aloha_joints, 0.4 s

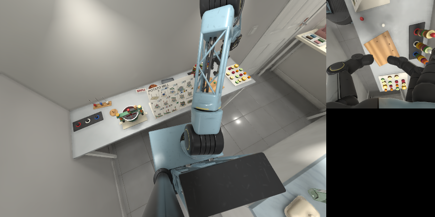R joints 11 43 -36 99 33 50 -58, 611 -399 283, 0 3 -100, 100 -8 0, 32, tips 0 -29 158, 30 125 157, 0 26 160, -30 125 156. Torso joints 703. Base. Camera 2 189 984, 44 -10 -89, -22 -97 0
[0.190, 0.742, -0.629, 1.735, 0.583, 0.877, -1.012, 0.21, 0.000, -0.029, 0.158, 0.030, 0.125, 0.157, 0.000, 0.026, 0.160, -0.030, 0.125, 0.156, 0.703, 0.000, 0.000, 0.000]

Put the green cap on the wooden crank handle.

[0.333, 0.895, -0.610, 1.464, 0.602, 0.973, -0.998, 0.21, 0.000, -0.028, 0.158, 0.030, 0.125, 0.157, 0.000, 0.026, 0.160, -0.030, 0.124, 0.157, 0.701, 0.000, 0.000, 0.000]
